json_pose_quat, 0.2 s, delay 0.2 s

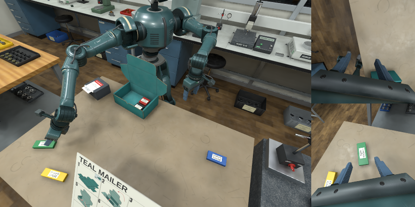R 334 -779 77, -30 -57 -77, -88 48 -1, 66. L 525 -79 162, 0 2 -100, 9 -100 -2, 70. Base. Camera 902 -567 719, -56 38 -74, 54 84 3
{"right": {"position": [0.334, -0.779, 0.077], "rotation": [0.290, 0.479, -0.809, 0.178], "gripper": 0.066}, "left": {"position": [0.525, -0.079, 0.162], "rotation": [0.009, -0.999, -0.047, -0.001], "gripper": 0.070}, "base": [0.000, 0.000, 0.000]}

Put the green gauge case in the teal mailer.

{"right": {"position": [0.334, -0.787, 0.072], "rotation": [0.297, 0.459, -0.821, 0.165]}}
